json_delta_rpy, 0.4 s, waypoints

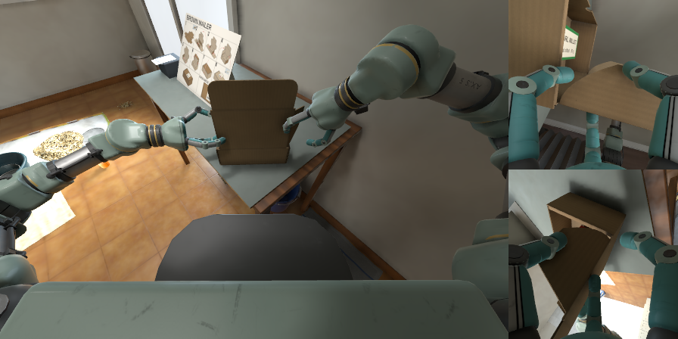R 471 -133 170, 41 32 -85, -89 33 -30, 71, tips 0 -43 147, 38 22 147, -36 23 146. L 496 111 135, 31 -93 -19, 65 6 76, 69, tips 0 47 147, 30 -18 145, -39 -24 147. Base. Head 0 54. Camera 98 1 486, 59 0 -81, 0 -100 0

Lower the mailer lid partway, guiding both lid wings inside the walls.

{"right": {"position": {"x": 17.8, "y": 14.1, "z": -16.4}, "rotation": {"roll": 10.2, "pitch": -28.1, "yaw": 24.4}, "thumb": {"thumb_x": 0.0, "thumb_y": 0.5, "thumb_z": -0.7}, "index": {"index_x": -0.2, "index_y": -0.2, "index_z": 0.0}, "middle": {"middle_x": -2.8, "middle_y": -1.9, "middle_z": 0.7}}, "left": {"position": {"x": -0.4, "y": -0.9, "z": -0.4}, "rotation": {"roll": 0.2, "pitch": -0.6, "yaw": 0.0}, "grip": 0.38, "thumb": {"thumb_x": 0.0, "thumb_y": -5.1, "thumb_z": -1.1}, "index": {"index_x": 1.8, "index_y": -0.3, "index_z": 0.8}, "middle": {"middle_x": 6.6, "middle_y": 5.1, "middle_z": -1.0}}, "base": {"forward": 0.1, "left": -0.4, "turn_left": 0.0}, "head": {"pan": -0.2, "tilt": -0.1}}
